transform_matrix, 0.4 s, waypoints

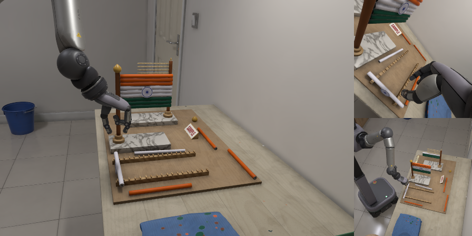R 146 -558 948, 0 1 -100, 58 -82 -1, 16, tips 12 19 104, 12 60 105, 5 37 62, -9 34 55. Base. Camera -439 -892 1257, 89 26 -37, 31 -95 6
matrix: 0.816 0.578 -0.001 0.146 0.578 -0.816 0.006 -0.558 0.003 -0.005 -1.000 0.948; gripper: 0.016; thumb: 0.012 0.019 0.104; index: 0.012 0.060 0.105; middle: 0.005 0.037 0.062; ring: -0.009 0.034 0.055
base: 0.000 0.000 0.000

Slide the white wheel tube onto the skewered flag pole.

matrix: 0.818 0.575 -0.003 0.146 0.575 -0.818 0.004 -0.558 0.000 -0.005 -1.000 0.834; gripper: 0.017; middle: 0.005 0.037 0.061
